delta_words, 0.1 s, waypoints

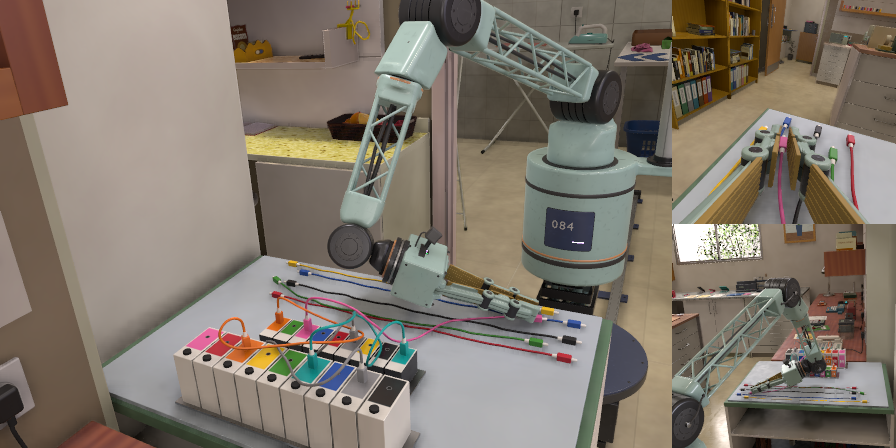R 307 557 906, 91 34 -22, -23 0 -97, 10. Base. Camera 597, -3 38 93, 100 7 0

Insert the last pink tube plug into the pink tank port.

R up 46 tipaway 0 close 10 B499500500
